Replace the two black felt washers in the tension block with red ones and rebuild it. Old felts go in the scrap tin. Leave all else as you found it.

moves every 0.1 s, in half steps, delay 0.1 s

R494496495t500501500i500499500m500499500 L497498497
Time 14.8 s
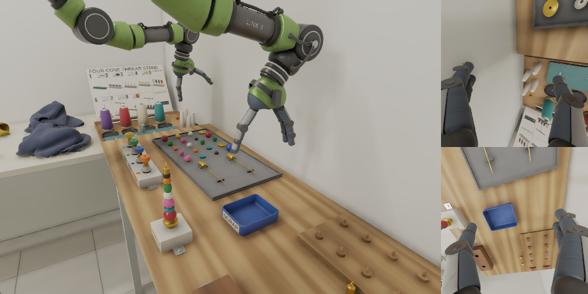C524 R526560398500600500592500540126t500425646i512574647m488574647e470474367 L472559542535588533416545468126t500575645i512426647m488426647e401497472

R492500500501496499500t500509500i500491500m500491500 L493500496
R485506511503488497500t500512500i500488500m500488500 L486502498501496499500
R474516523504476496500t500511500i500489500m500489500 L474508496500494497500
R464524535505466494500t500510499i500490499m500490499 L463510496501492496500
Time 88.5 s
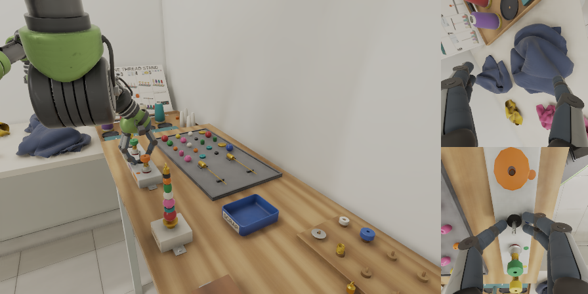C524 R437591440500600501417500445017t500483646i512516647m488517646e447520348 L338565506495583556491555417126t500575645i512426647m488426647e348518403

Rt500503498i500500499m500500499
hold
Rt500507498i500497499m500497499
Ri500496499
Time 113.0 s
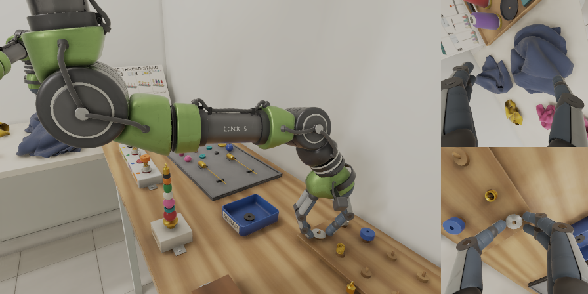C524 R553594363498600500400498502020t500481646i512518647m488517647e456520338 L338565506495583556491555417126t500575645i512426647m488426647e348518403

Rt500505498i500497499m500496498
Rt500507497i500495498m500494498
Rt500508498
Rt500507498i500494499m500494499
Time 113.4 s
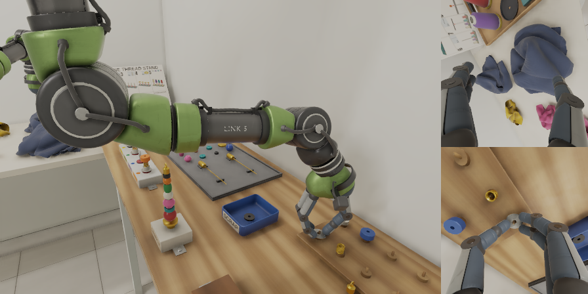C524 R553594363498600500400498502011t500486644i512514646m488513646e456520338 L338565506495583556491555417126t500575645i512426647m488426647e348518403

R500496497m500494498
R500490497t500508497i500493498m500493498
R500476497t500509496m500493497
R499458499
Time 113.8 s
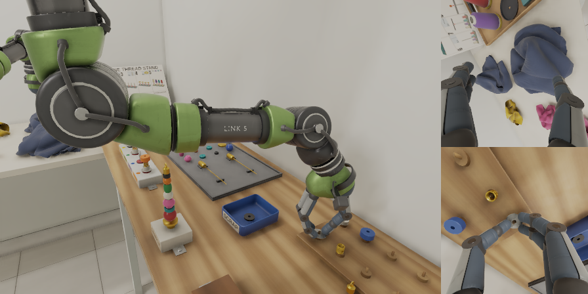C524 R553593363497600500400497502011t500486645i512514646m488513646e456521337 L338565506495583556491555417126t500575645i512426647m488426647e348518403

R490448505t500511496i500492497m500491497
R475446515500498500500i500491496m500491496
R451456531500494500500t500512495i500490496m500490496
R425470548500488500500t500513495
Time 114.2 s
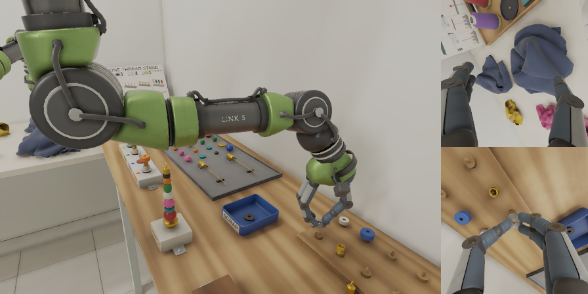C524 R551585365498600500400498501010t500486645i512514646m488513646e452521336 L338565506495583556491555417126t500575645i512426647m488426647e348518403

R404480562500486500500
R393486568500484500500t500515494i500488495m500488495
R392488570501484501500
R392490570501484501500t500514494i500489495m500489495
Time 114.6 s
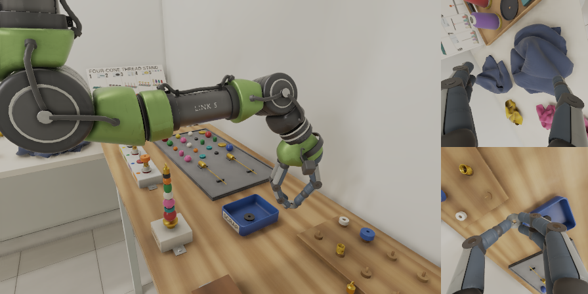C524 R535581375498600499400498493010t500486645i512514646m488513646e442520331 L338565506495583556491555417126t500575645i512426647m488426647e348518403

R392490570501484501500
R391492571501484501500i500489496
R391492571501482501500t500513494m500489496
R392490572501482501500
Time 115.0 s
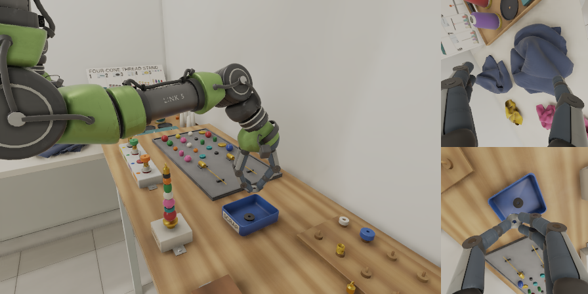C524 R516580388498600499401498483010t500486645i512514646m488513646e439519323 L338565506495583556491555417126t500575645i512426647m488426647e348518403

R393490571501484501500
R392490570501484501500
R391490571501484501500
R391490571501484501500
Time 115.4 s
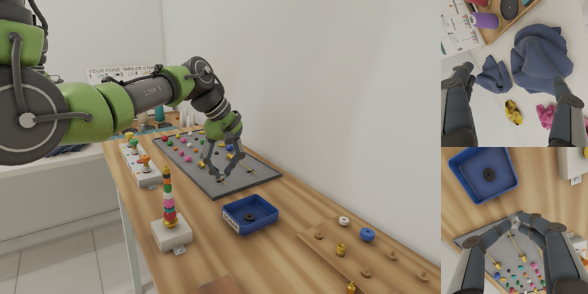C524 R497578400499600499404499473010t500486644i512514647m488513647e443519318 L338565506495583556491555417126t500575645i512426647m488426647e348518403

R392490572501484501500
R392490572500484503500
R392490572500484503500
R389490573500482503500
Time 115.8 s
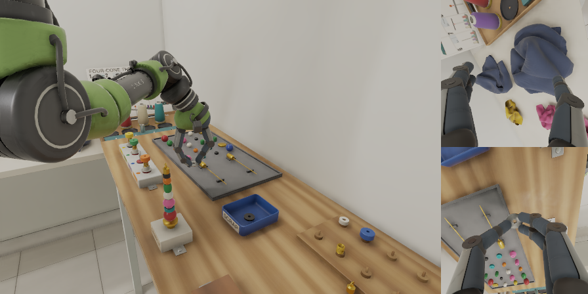C524 R478576413499600499407499464010t500486644i512514647m488513647e450520322 L338565506495583556491555417126t500575645i512426647m488426647e348518403

R391492571500482503500
R391492571500484503500
R392492572500484503500
R392492572501484501500
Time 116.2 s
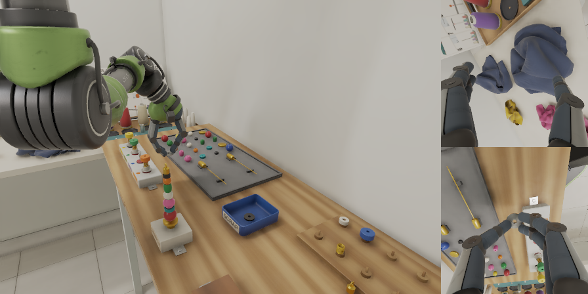C524 R459575425499600499411498454010t500486644i512514647m488513647e451521334 L338565506495583556491555417126t500575645i512426647m488426647e348518403

R396498568501484501500
R406508560501486501500
R426518546500488503500
R456526528
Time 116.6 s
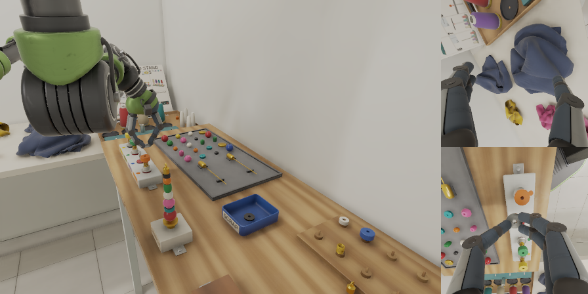C524 R441576437499600499416498446010t500486644i512514647m488513647e448520346 L338565506495583556491555417126t500575645i512426647m488426647e348518403

R479526511
hold
hold
hold
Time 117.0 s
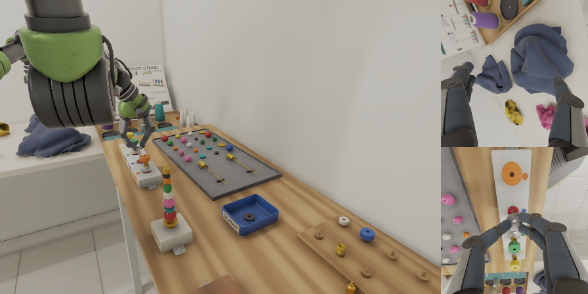C524 R437580440498600499417498445010t500486644i512514647m488513647e448520348 L338565506495583556491555417126t500575645i512426647m488426647e348518403

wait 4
R503498497
hold
hold
R504506498
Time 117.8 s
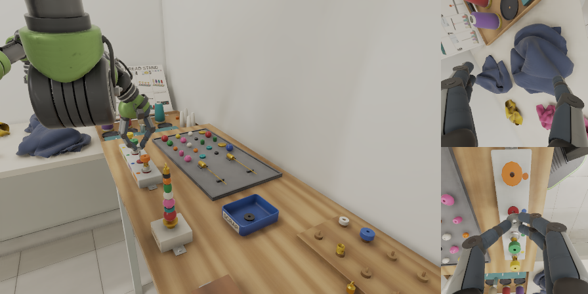C524 R437579440498600499417497445010t500486644i512514647m488513647e448520348 L338565506495583556491555417126t500575645i512426647m488426647e348518403

R504512498
R504518498
R503520497
R503528497
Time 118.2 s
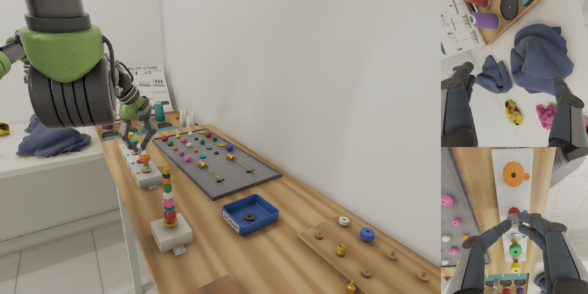C524 R437582440498600499417497445010t500487644i512514647m488513647e448520348 L338565506495583556491555417126t500575645i512426647m488426647e348518403

R503536497
R501538496
R501534496
R501522496
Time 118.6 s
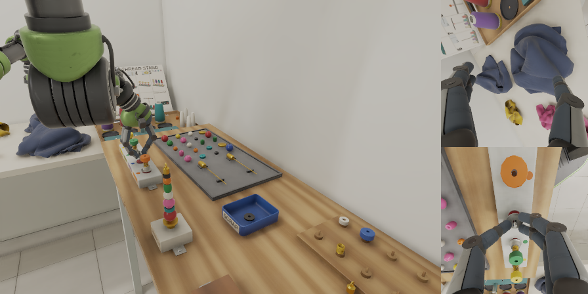C524 R437588440498600499417497445010t500487644i512514647m488513647e448520349 L338565506495583556491555417126t500575645i512426647m488426647e348518403

hold
hold
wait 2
R503500497t500507497i500494497m500494497
Rt500497500i500502499m500503499
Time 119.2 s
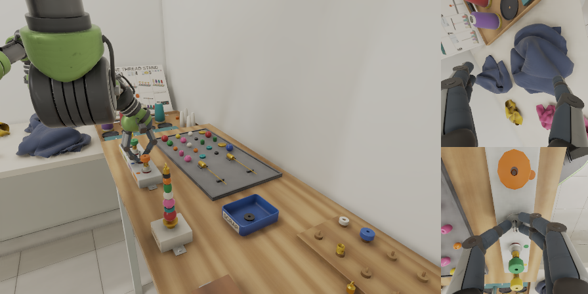C524 R437590440498600499417498445010t500487644i512514647m488513647e448520349 L338565506495583556491555417126t500575645i512426647m488426647e348518403

Rt500490501i500508500m500509500
R501496496t500488501i500509500m500510500
R500494497t500489502i500508501m500509501
R499488499t500496501i500504500m500504500
